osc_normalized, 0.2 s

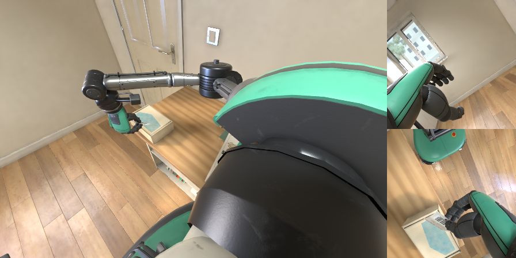R 471 -226 1008, 29 -67 -68, -29 62 -73, 0, tips 14 41 124, 23 53 124, 6 53 125, -10 43 56, -22 42 51. L 516 253 952, 64 -7 -77, -76 10 -64, 62, tips 15 -9 124, 21 -85 125, 4 -85 126, -12 -86 121, -28 -88 110. Base. Head -52 47. Camera 65 -62 1401, 39 -54 -75, -79 -62 3

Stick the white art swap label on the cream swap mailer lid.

[0.000, 0.000, 0.000, 0.000, 0.000, 0.000, 1.00, 0.000, 0.000, 0.000, 0.000, 0.000, 0.000, 0.000, 0.000, 0.000, 0.000, 0.000, 0.000, 0.000, 0.000, 0.000, 0.000, 0.000, 0.000, 0.000, 0.000, 0.000, -0.28, 0.000, 0.000, 0.000, 0.000, 0.000, 0.000, 0.000, 0.000, 0.000, 0.000, 0.000, 0.000, 0.000, 0.000, 0.000, 0.000, 0.000, 0.000, 0.000, 0.000]
